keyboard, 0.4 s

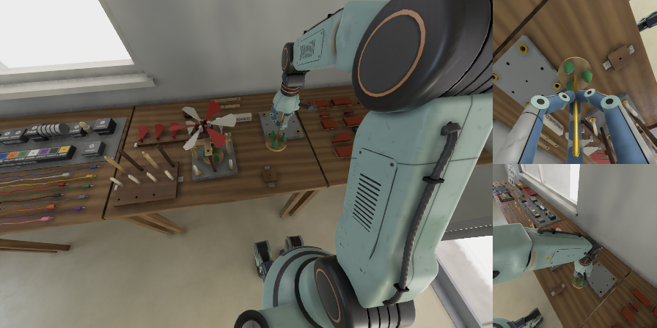R 140 491 480, -1 100 -1, -84 -1 -54, 2, tips 0 -8 146, 8 5 145, -8 5 146. Base. Camera 673, 0 86 51, 100 0 0

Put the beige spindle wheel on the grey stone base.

> d22 r5 w89 q1 x1
